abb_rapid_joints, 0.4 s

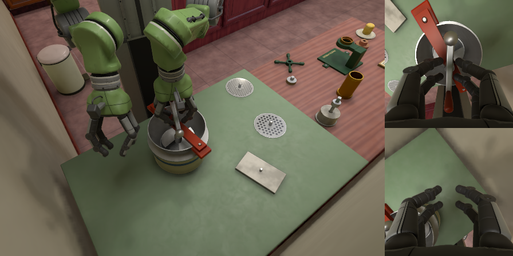R joints -11 -54 67 105 22 -115 158, 411 -209 219, 44 -21 -88, -41 -91 1, 26, tips 18 -21 146, 18 21 146, -18 21 147, -18 -21 146. L joints -39 -32 82 63 121 148 -120, 356 -34 193, -1 -2 -100, -17 -99 2, 21, tips 18 19 145, 18 -18 146, -18 -19 146, -18 18 146. Torso joints 795. Base. Camera 778 -152 707, -56 22 -80, 40 92 -3
T_ROB_R: MoveAbsJ [-10.6,-54.1,67.5,104.8,21.7,-115.0,158.3], vmax, fine, tool0;
T_ROB_R: g_MoveTo 25.8;
T_ROB_R: Set_thumb [18.4,-20.9,146.3];
T_ROB_R: Set_index [18.4,21.0,146.2];
T_ROB_R: Set_middle [-18.4,21.3,146.5];
T_ROB_R: Set_ring [-18.4,-21.0,146.2];
T_ROB_L: MoveAbsJ [-39.3,-32.0,82.0,63.2,120.8,148.0,-120.3], vmax, fine, tool0;
T_ROB_L: g_MoveTo 21.3;
T_ROB_L: Set_thumb [18.4,18.9,145.3];
T_ROB_L: Set_index [18.4,-18.4,145.7];
T_ROB_L: Set_middle [-18.4,-18.7,146.0];
T_ROB_L: Set_ring [-18.4,18.4,146.1];
Set_torso [794.8];
Set_base [0.0,0.0,0.0];

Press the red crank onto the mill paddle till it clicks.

T_ROB_R: Set_thumb [18.4,-20.7,146.2];
T_ROB_R: Set_index [18.4,20.8,146.1];
T_ROB_R: Set_middle [-18.4,21.1,146.5];
T_ROB_R: Set_ring [-18.4,-21.2,146.3];
T_ROB_L: MoveAbsJ [-39.4,-32.2,83.1,62.6,120.2,148.8,-120.8], vmax, fine, tool0;
T_ROB_L: g_MoveTo 27.4;
T_ROB_L: Set_thumb [18.4,21.9,146.9];
T_ROB_L: Set_index [18.4,-21.4,146.5];
T_ROB_L: Set_middle [-18.4,-21.7,146.8];
T_ROB_L: Set_ring [-18.4,22.4,145.9];
Set_base [0.1,0.0,0.0];
